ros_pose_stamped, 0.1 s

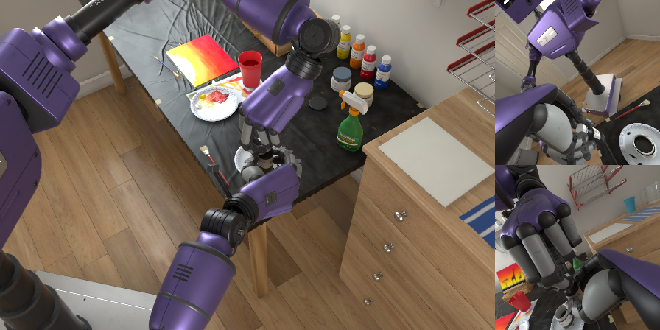R 674 461 198, -32 82 -48, 93 37 1, 39, tips 27 48 217, 41 113 219, 12 113 218, -17 75 98, -39 73 89. L 671 467 273, 1 -2 -100, 67 74 -1, 22, tips 26 -56 218, 42 -103 220, 11 -105 219, -18 -75 98, -39 -73 89. Camera 865 -407 1339, -17 58 -80, 97 22 -5
right_pose: {position: {x: 0.6735, y: 0.4613, z: 0.1978}, orientation: {x: -0.479, y: -0.713, z: -0.290, w: 0.421}}
right_gripper: {position: 0.0385}
right_thumb: {thumb_x: 0.0270, thumb_y: 0.0481, thumb_z: 0.2174}
right_index: {index_x: 0.0408, index_y: 0.1126, index_z: 0.2190}
right_middle: {middle_x: 0.0116, middle_y: 0.1130, middle_z: 0.2181}
right_ring: {ring_x: -0.0174, ring_y: 0.0753, ring_z: 0.0980}
right_little: {little_x: -0.0385, little_y: 0.0734, little_z: 0.0893}
left_pose: {position: {x: 0.6707, y: 0.4670, z: 0.2731}, orientation: {x: 0.361, y: 0.932, z: -0.007, w: 0.007}}
left_gripper: {position: 0.0220}
left_thumb: {thumb_x: 0.0265, thumb_y: -0.0560, thumb_z: 0.2178}
left_index: {index_x: 0.0424, index_y: -0.1033, index_z: 0.2196}
left_middle: {middle_x: 0.0109, middle_y: -0.1052, middle_z: 0.2188}
left_ring: {ring_x: -0.0178, ring_y: -0.0754, ring_z: 0.0978}
left_little: {little_x: -0.0395, little_y: -0.0730, little_z: 0.0891}

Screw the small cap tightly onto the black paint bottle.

right_pose: {position: {x: 0.6737, y: 0.4610, z: 0.1982}, orientation: {x: -0.480, y: -0.713, z: -0.289, w: 0.423}}
right_gripper: {position: 0.0237}
right_thumb: {thumb_x: 0.0319, thumb_y: 0.0725, thumb_z: 0.2105}
right_index: {index_x: 0.0396, index_y: 0.1001, index_z: 0.2153}
right_middle: {middle_x: 0.0113, middle_y: 0.1059, middle_z: 0.2161}
right_ring: {ring_x: -0.0180, ring_y: 0.0754, ring_z: 0.0980}
right_little: {little_x: -0.0377, little_y: 0.0733, little_z: 0.0894}
left_pose: {position: {x: 0.6700, y: 0.4676, z: 0.2719}, orientation: {x: 0.357, y: 0.934, z: -0.004, w: 0.002}}
left_gripper: {position: 0.0279}
left_thumb: {thumb_x: 0.0265, thumb_y: -0.0530, thumb_z: 0.2178}
left_index: {index_x: 0.0424, index_y: -0.1073, index_z: 0.2196}
left_middle: {middle_x: 0.0109, middle_y: -0.1091, middle_z: 0.2188}
left_ring: {ring_x: -0.0183, ring_y: -0.0761, ring_z: 0.0978}
left_little: {little_x: -0.0381, little_y: -0.0730, little_z: 0.0889}
